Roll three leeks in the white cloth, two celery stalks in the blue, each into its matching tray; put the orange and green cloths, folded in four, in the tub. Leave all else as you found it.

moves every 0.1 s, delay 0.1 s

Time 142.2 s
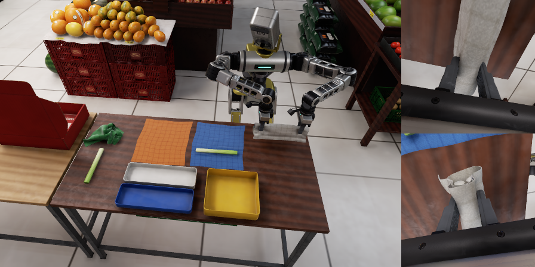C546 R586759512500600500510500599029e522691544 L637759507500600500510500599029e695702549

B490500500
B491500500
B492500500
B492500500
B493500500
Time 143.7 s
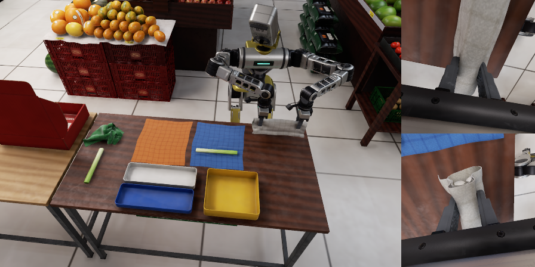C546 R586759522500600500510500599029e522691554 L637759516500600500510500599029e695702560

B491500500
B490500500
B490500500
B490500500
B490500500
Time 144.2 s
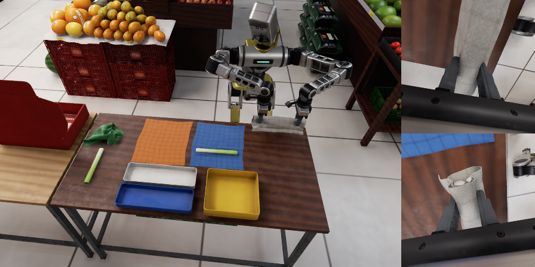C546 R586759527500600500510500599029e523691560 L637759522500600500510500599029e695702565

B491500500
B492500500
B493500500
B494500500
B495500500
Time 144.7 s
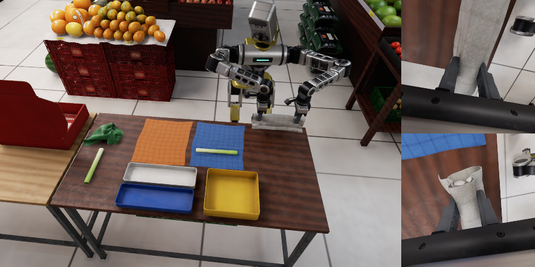C546 R586759531500600500510500599029e523691563 L637759526500600500510500599029e695702569

B496500500
hold
hold
B499500500
B497500500
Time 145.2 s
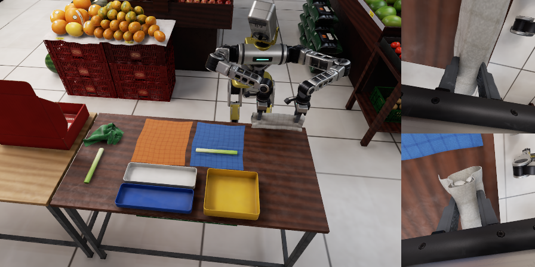C546 R586759533500600500510500599029e523691565 L637759527500600500510500599029e695702570

B495500500
B493500500
B492500500
B491500500
B491500500
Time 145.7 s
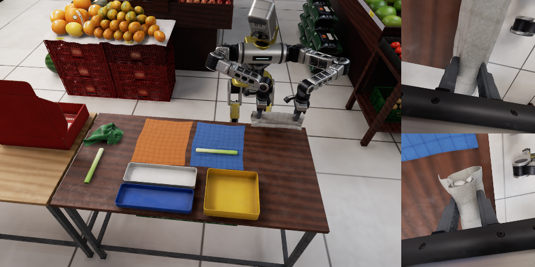C546 R586759536500600500510500599029e523691569 L637759531500600500510500599029e695702574

B491500500
B490500500
B490500500
B490500500
B491500500
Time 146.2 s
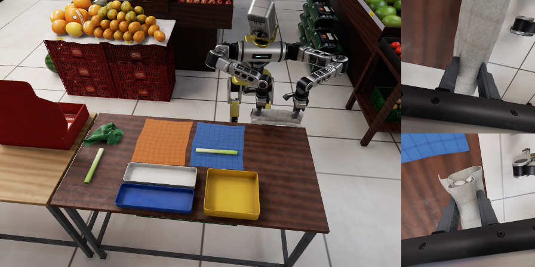C546 R586759541500600500510500599029e523691573 L637759536500600500510501599029e695702578

B492500500
B493500500
B494500500
B495500500
hold
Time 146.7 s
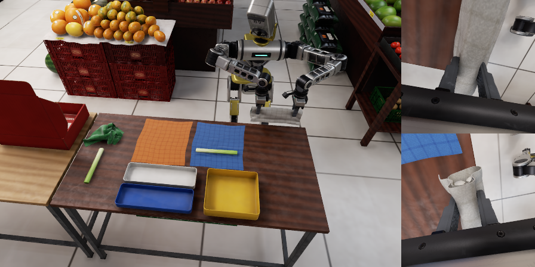C546 R586759545500600500510500599029e523691578 L637759540500600500510500599029e696702583

B499500500
B499500500
B498500500
B496500500
B495500500
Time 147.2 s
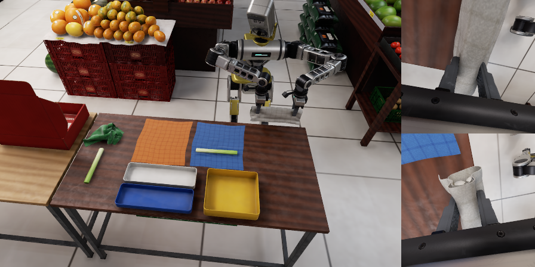C546 R586759546500600500510500599029e523691579 L637759541500600500510500599029e696702584

B493500500
B492500500
B491500500
B491500500
B490500500
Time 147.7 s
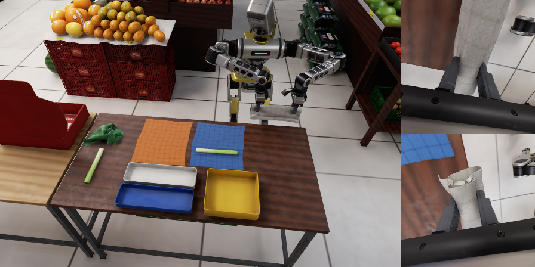C546 R586759551500600500510500599029e523691584 L637759546500600500510500599029e696702589

B490500500
B490500500
B491500500
B491500500
B492500500
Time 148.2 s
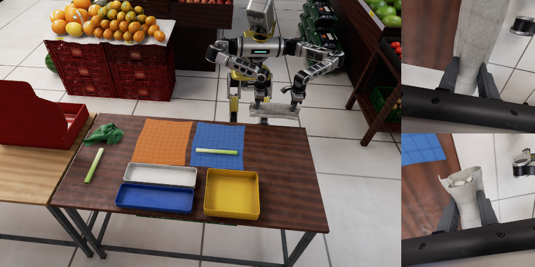C546 R586759556500600500510500599029e523691588 L637759551500600500510500599029e696702593

B493500500
B495500500
B496500500
B497500500
hold
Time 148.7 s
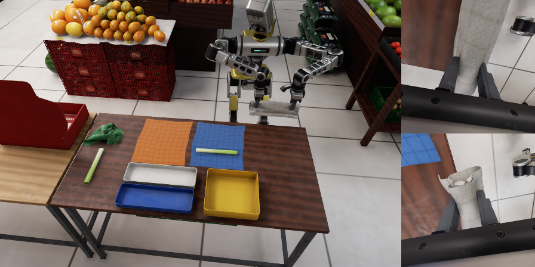C546 R586759559500600500510500599029e523691592 L637759554500600500510500599029e696702597

hold
B498500500
B496500500
B494500500
B493500500
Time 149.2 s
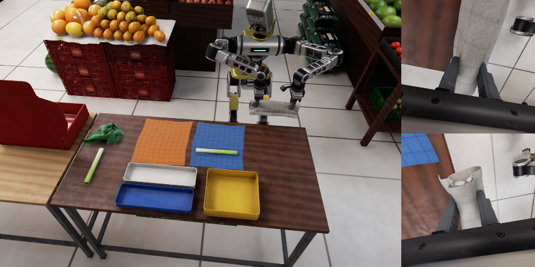C546 R586759561500600500510500599029e523691593 L637759555500600500510500599029e696702598

B492500500
B491500500
B490500500
B490500500
B490500500
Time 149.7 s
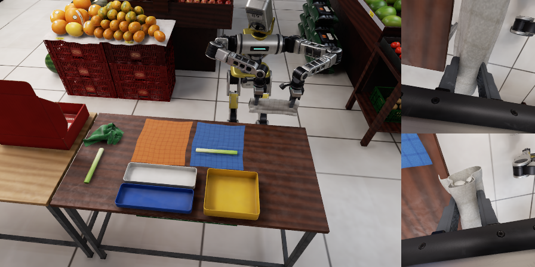C546 R586759566500600500510500599029e523691598 L638759561500600500510500599029e696702604

B490500500
B491500500
B492500500
B492500500
B493500500
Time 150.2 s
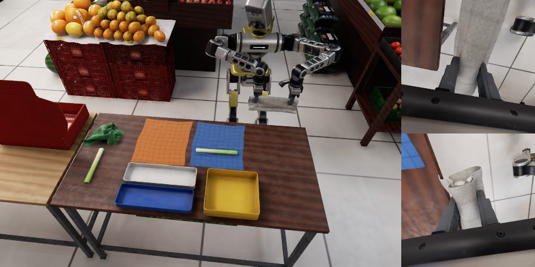C546 R587759570500600500510500599029e523691602 L638759565500600500510500599029e696702608

B494500500
B496500500
hold
hold
B499500500
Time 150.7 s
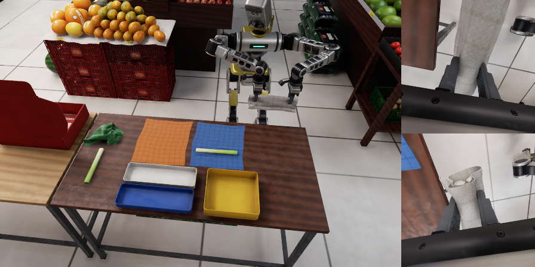C546 R587759573500600500510500599029e523691605 L638759567500600500510500599029e696702610

B497500500
B495500500
B494500500
B493500500
B492500500
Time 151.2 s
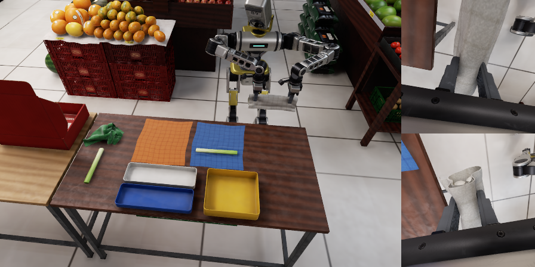C546 R587759575500600500510500599029e523691608 L638759570500600500510500599029e696702613

B491500500
B491500500
B490500500
B490500500
B490500500
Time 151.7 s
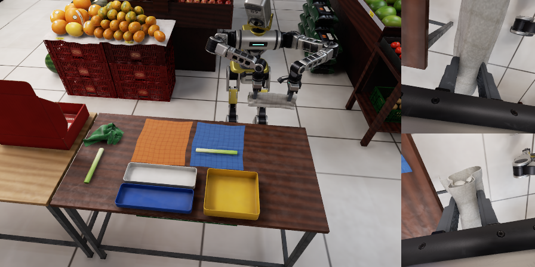C546 R587759580500600500510500599029e523691612 L638759575500600500510500599029e696702617

B491500500
B491500500
B492500500
B494500500
B495500500
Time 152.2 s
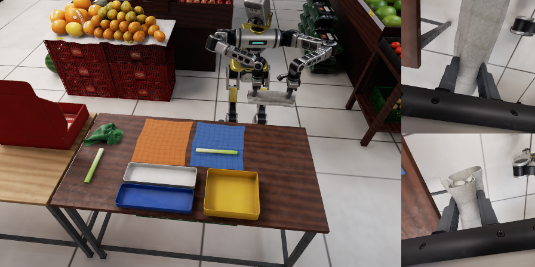C546 R587758585500600500510500599029e523691617 L638759580500600500510501599029e696702623

B496500500
hold
B499500500
B499500500
B497500500
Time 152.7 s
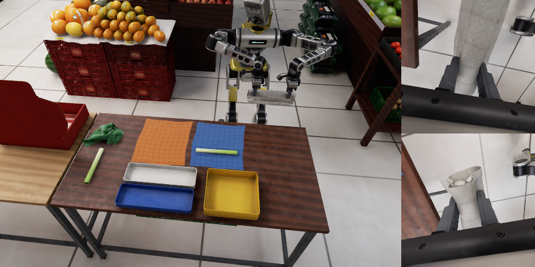C546 R587759586500600500510500599029e523691619 L638759581500600500510500599029e696702624

B495500500
B493500500
B492500500
B491500500
B490500500
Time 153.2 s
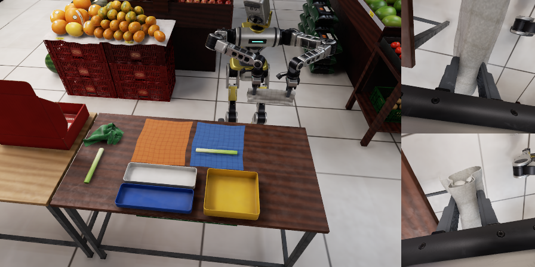C546 R587759590500600500510500599029e524691622 L638759585500600500510500599029e696702628

B490500500
B490500500
B491500500
B492500500
B494500500
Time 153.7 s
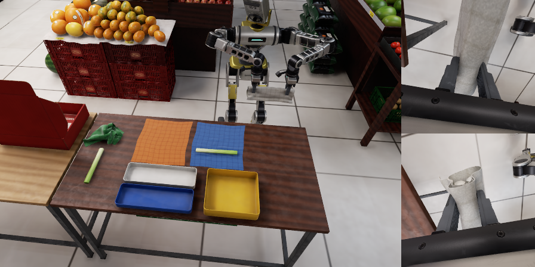C546 R587759595500600500510500599029e524691628 L638759590500600500510500599029e696702633

B496500500
B497500500
hold
B500500499
B501500496
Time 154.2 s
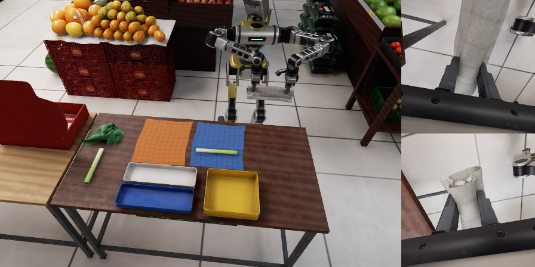C546 R587759597500600500510500599029e524691629 L638759591500600500510501599029e696702634

B500500494
B500500492
B500500490
B500500488
B500500486
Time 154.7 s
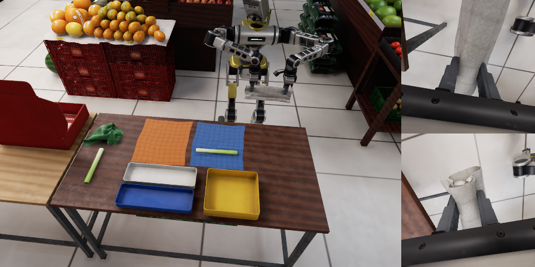C546 R583759597500600500514500599029e521691632 L634759590500600500514500599029e694702631

B500500485
B500500484
B500500484
B500500484
B500500484
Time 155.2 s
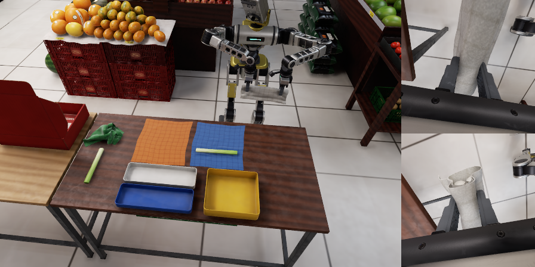C546 R577759598500600500519500598029e517691635 L627759588500600500519500598029e690702626

B500500484
B500500484
R500499500 B500500485
B500500487
B500500489
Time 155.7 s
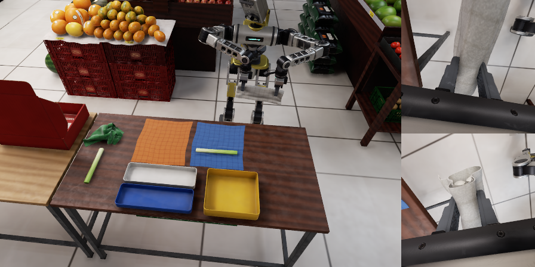C546 R570759600500600500525500597029e512691641 L620759587500600500525500597029e684702620

B500500490
B500500492
B500500495
B500500497
hold
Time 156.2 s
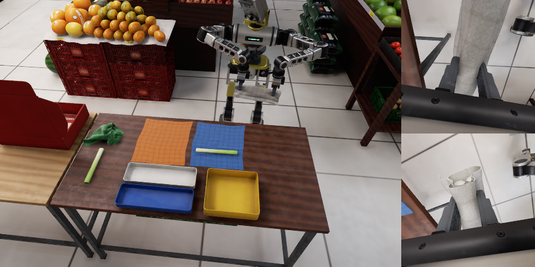C546 R567758600500600500528500596029e511691644 L617759586500600500528500596029e682702618

B500500498
B500500496
B500500493
B500500491
B500500489
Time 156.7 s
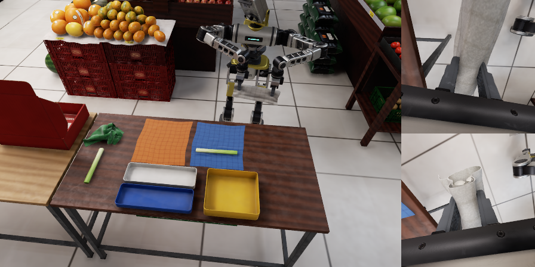C546 R565758601500600500530500595029e510691645 L614759586500600500530500596029e680702616

B500500487
B500500485
B500500484
B500500484
B500500484
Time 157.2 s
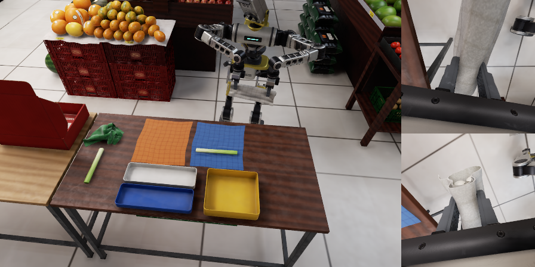C546 R559758603500600500535500594029e506691651 L607759585500600500535500594029e675702612

B500500484
B500500484
B500500485
B500500486
B500500487
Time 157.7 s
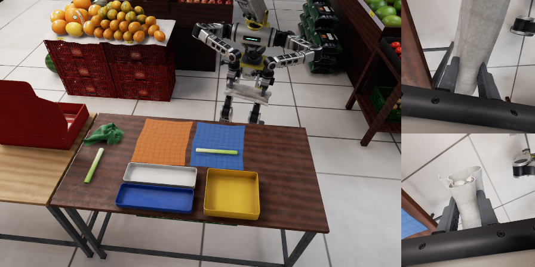C546 R554758606500600500540500592029e503691655 L601759585500600500540500592029e670702608

B500500489
B500500492
B500500494
hold
B500500499
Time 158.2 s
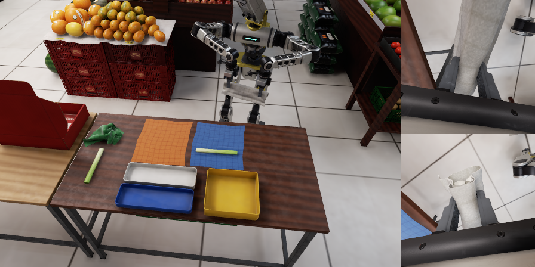C546 R550758607500600500543500590029e501691659 L596759585500600500543500590029e666702606

B500500498
B500500496
B500500493
B500500491
B500500489
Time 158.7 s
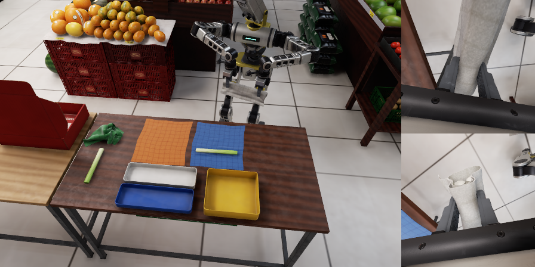C546 R548758608500600500545500589029e501691661 L594759585500600500545500589029e664702604

B500500487
B500500486
B500500485
B500500484
B500500483
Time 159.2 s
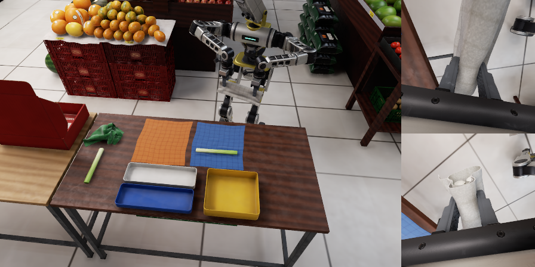C546 R543758611500600500549500587029e499691665 L588759585500600500549500587029e659702602

B500500483
B500500484
B500500485
B500500486
B500500488
